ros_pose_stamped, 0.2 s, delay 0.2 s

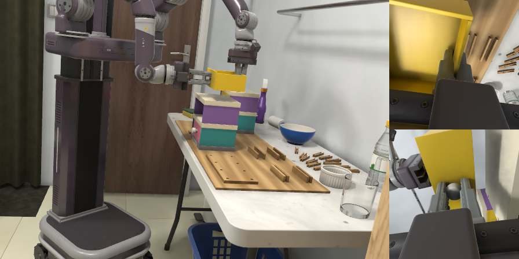R 477 98 994, 60 80 1, 1 0 -100, 21. L 554 190 984, 6 -4 -100, 61 79 1, 7. Base. Camera 1343 -950 1124, -63 74 -23, 74 67 11
right_pose: {position: {x: 0.4775, y: 0.0977, z: 0.9942}, orientation: {x: -0.669, y: 0.222, z: -0.228, w: 0.671}}
right_gripper: {position: 0.0212}
left_pose: {position: {x: 0.5541, y: 0.1901, z: 0.9842}, orientation: {x: 0.323, y: 0.946, z: -0.008, w: 0.033}}
left_gripper: {position: 0.0069}
base: {forward: 0.0000, left: 0.0000, turn_left: 0.000}

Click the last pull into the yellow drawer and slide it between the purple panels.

right_pose: {position: {x: 0.4766, y: 0.0967, z: 0.9943}, orientation: {x: -0.667, y: 0.221, z: -0.229, w: 0.674}}
right_gripper: {position: 0.0007}
left_pose: {position: {x: 0.5543, y: 0.1911, z: 0.9841}, orientation: {x: 0.323, y: 0.946, z: -0.009, w: 0.032}}
left_gripper: {position: 0.0299}
base: {forward: 0.0000, left: 0.0001, turn_left: 0.000}
